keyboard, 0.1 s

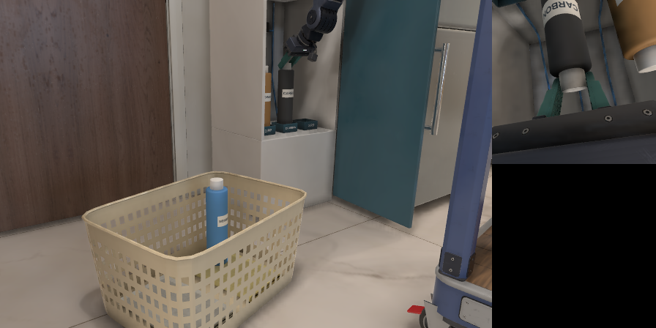R 150 16 1487, -45 67 60, -79 1 -61, 35. Camera 567, 0 26 97, 100 -1 0

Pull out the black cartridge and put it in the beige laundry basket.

> d1 r11 x15
